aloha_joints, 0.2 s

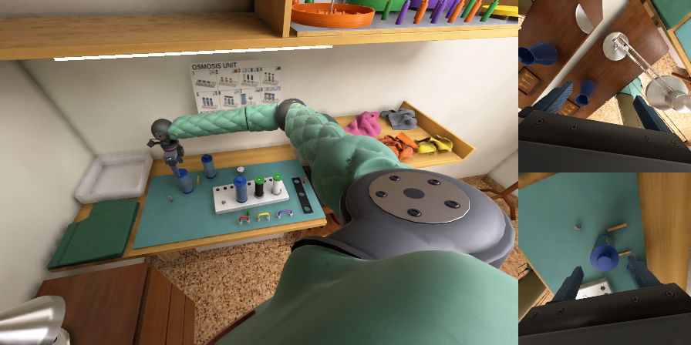R joints 70 40 -85 86 -105 81 -7, 855 -219 181, 0 0 -100, 81 -59 0, 80. L joints 26 106 -21 134 105 -85 37, 470 496 513, 0 0 -100, 0 -100 0, 110. Torso joints 916. Base. Head -43 46. Camera 121 -51 835, 50 -47 -73, -68 -73 1
[0.459, 1.847, -0.359, 2.343, 1.827, -1.476, 0.654, 1.00, 1.221, 0.691, -1.478, 1.508, -1.839, 1.415, -0.116, 0.73, 0.916, 0.000, 0.000, 0.000, -0.746, 0.808]

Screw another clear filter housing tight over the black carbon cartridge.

[0.459, 1.847, -0.358, 2.343, 1.827, -1.476, 0.654, 1.00, 1.195, 0.677, -1.485, 1.479, -1.848, 1.388, -0.137, 0.73, 0.916, 0.000, 0.000, 0.000, -0.744, 0.807]
